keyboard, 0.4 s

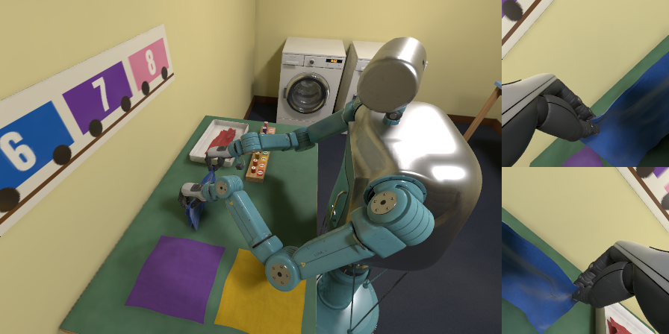R -158 690 777, -32 94 9, -91 -33 26, 0, tips 15 38 125, 22 50 126, 5 50 126. L -216 692 586, -32 94 9, 91 33 -25, 0, tips 15 -36 125, 20 -50 125, 3 -50 127. Base. Camera 818, 0 66 75, 100 -1 0

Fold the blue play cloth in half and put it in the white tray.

R> a29 r25 w8 i1 q1 j4 L> a24 r27 w7 i1 j4
